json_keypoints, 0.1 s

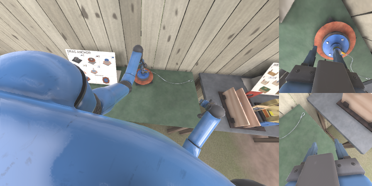R 564 -294 158, 64 -10 -76, -15 -99 0, 59. L 623 332 139, 0 0 -100, 86 -50 0, 56. Base. Camera 85 30 831, 41 22 -88, 47 -88 0
{"right": {"points": [486.7, -282.0, 249.0, 569.7, -254.7, 157.7, 557.5, -332.8, 157.6]}, "left": {"points": [622.7, 332.0, 259.5, 655.8, 313.0, 139.5, 589.9, 351.4, 139.5]}, "base": [0.0, 0.0, 0.000]}

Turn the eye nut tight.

{"right": {"points": [487.8, -281.9, 248.5, 570.7, -254.7, 157.1, 558.5, -332.8, 156.9]}, "left": {"points": [648.7, 329.2, 259.5, 682.3, 311.0, 139.5, 615.2, 347.7, 139.5]}, "base": [0.0, 0.3, 0.001]}
